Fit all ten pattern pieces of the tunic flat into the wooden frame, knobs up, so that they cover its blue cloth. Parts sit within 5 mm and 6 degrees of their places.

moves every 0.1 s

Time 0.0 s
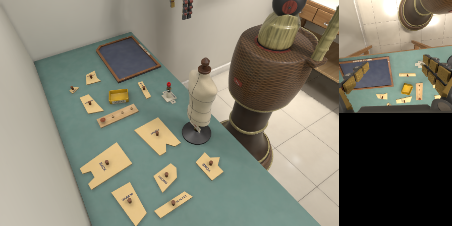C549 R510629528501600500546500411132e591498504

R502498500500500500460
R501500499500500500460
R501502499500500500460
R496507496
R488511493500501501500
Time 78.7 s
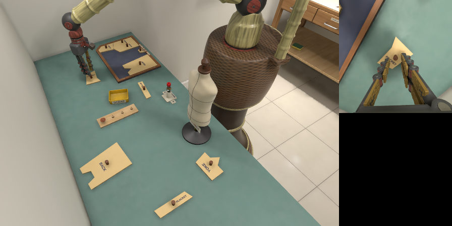C549 R384697504502600500466500406030e478579502

R501506500
hold
hold
hold
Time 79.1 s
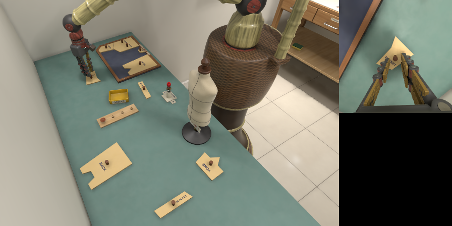C549 R384699503501600500466500406030e477581502

hold
hold
hold
R503498500
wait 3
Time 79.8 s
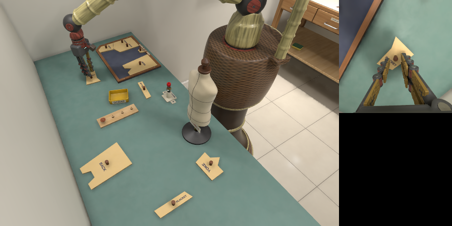C549 R384699504501600500466500406030e477580502

R502498500
hold
R502501500
R502507499
R502513499500501500500
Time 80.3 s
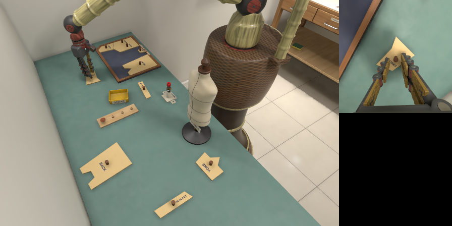C549 R384701504501600500466500406030e477581502

R502514499
R502510499500500501477
R502504499
R502499500
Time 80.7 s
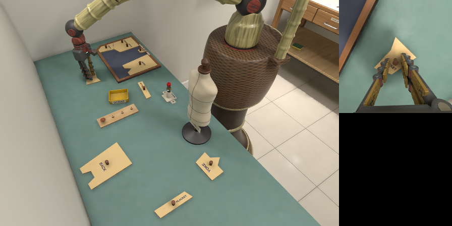C549 R384706503501600500465500406030e477585502

R502498500
hold
hold
hold
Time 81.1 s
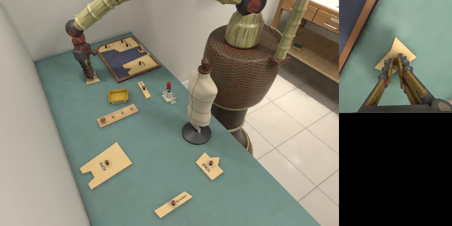C549 R384706504501600500465500406012e477585502

hold
R502492500
R502485501500502500500
R503475506500506500500
